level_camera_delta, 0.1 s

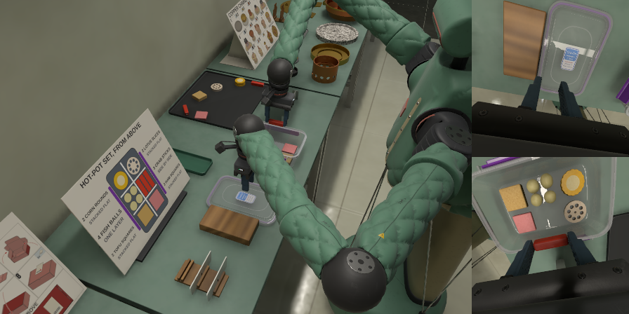R 149 925 1236, 0 100 0, -93 0 38, 59. L 34 901 884, 0 100 0, 39 -1 92, 31. Base. Camera 1863, 0 67 74, 100 0 0

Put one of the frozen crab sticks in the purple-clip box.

R500510499500500500496 L500500499 B500500500
